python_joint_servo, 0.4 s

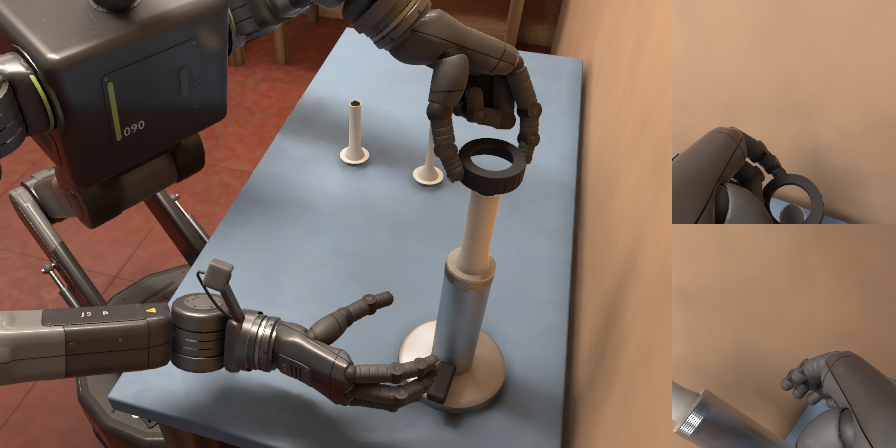R joints 96 43 -103 105 -34 -34 -151, 638 -39 111, 35 94 0, 94 -35 0, 82, tips 15 -2 125, 21 95 126, 4 95 125, -12 96 122, -28 96 106. L joints 134 6 -91 64 68 -101 126, 660 35 318, 49 -23 -84, -42 -91 0, 36, tips 15 -11 125, 15 -80 125, 6 -45 62, -10 -43 56, -22 -42 51. Torso joints 150. Base. Camera 885 -382 663, -52 51 -68, 71 71 -1
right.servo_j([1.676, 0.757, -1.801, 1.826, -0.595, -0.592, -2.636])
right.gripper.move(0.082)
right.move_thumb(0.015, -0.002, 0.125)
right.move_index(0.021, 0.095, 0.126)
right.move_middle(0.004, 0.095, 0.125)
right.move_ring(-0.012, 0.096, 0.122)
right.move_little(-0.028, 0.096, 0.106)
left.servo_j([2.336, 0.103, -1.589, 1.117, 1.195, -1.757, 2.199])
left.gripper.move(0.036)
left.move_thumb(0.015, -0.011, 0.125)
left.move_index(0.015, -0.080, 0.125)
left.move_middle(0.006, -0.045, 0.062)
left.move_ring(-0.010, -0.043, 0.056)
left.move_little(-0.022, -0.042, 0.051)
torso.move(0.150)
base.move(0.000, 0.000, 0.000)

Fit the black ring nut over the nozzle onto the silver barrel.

right.servo_j([1.679, 0.690, -1.803, 1.779, -0.567, -0.609, -2.649])
right.move_little(-0.028, 0.097, 0.107)
left.servo_j([2.335, 0.105, -1.589, 1.117, 1.195, -1.756, 2.199])
left.gripper.move(0.021)
left.move_thumb(0.016, -0.026, 0.123)
left.move_index(0.016, -0.064, 0.123)
left.move_middle(0.006, -0.045, 0.063)
left.move_ring(-0.010, -0.042, 0.056)
